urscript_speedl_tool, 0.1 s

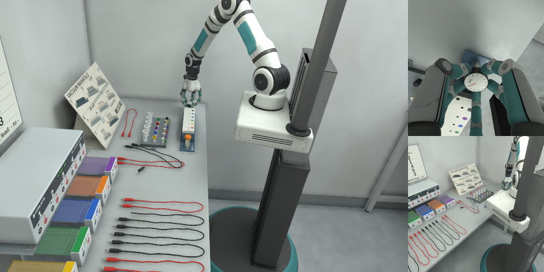R -9 763 1537, 0 100 0, 85 0 -52, 36, tips 0 -26 147, 25 -8 146, 15 21 146, -15 21 146, -25 -8 146. Base. Camera 843, 5 53 84, 100 -9 0

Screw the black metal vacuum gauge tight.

speedl(in_tool([0.000, 0.000, 0.000, -0.01, 0.00, 0.07]), a=5)
rq_move(221)
set_thumb([0.000, 0.000, 0.000])
set_index([0.000, 0.000, 0.000])
set_middle([0.000, 0.000, 0.000])
set_ring([0.000, 0.000, 0.000])
set_little([0.000, 0.000, 0.000])
set_base([0.000, 0.000, 0.00])
